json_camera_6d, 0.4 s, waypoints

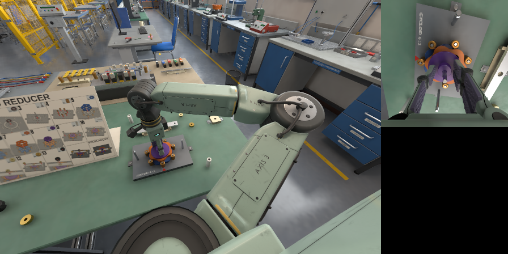R -128 82 550, 0 69 72, -47 -64 61, 40. Base. Camera 521, 0 -69 -72
{"arm": {"position": [-0.128, 0.082, 0.550], "rotation": [-0.885, 0.336, -0.322, -0.465, -0.639, 0.613], "gripper": 0.040}, "base": [0.000, 0.000, 0.000]}

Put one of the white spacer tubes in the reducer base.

{"arm": {"position": [-0.118, 0.041, 0.504], "rotation": [-0.885, 0.336, -0.322, -0.465, -0.639, 0.613], "gripper": 0.036}, "base": [-0.001, 0.000, 0.000]}
